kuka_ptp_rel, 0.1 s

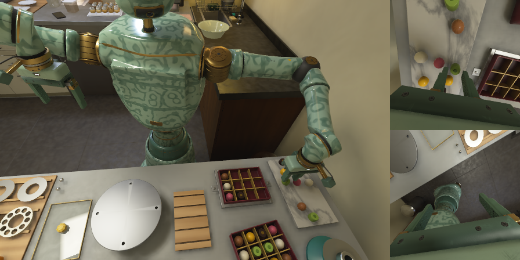R joints 136 52 -93 127 -97 119 -144, 343 -200 284, 0 1 -100, 0 -100 -1, 110. L joints 80 99 -84 102 -117 91 -9, 341 567 51, 0 0 -100, 26 -97 0, 33. Torso joints 288. Base. Camera 707 243 659, -66 -7 -75, -16 99 4

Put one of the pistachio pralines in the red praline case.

R: PTP_REL {A1 0.02, A2 0.05, A3 0.02, A4 0.06, A5 0.01, A6 0.01, A7 0.01}
L: PTP_REL {A1 -0.26, A2 0.02, A3 -0.41, A4 -0.07, A5 0.26, A6 -0.87, A7 0.26}
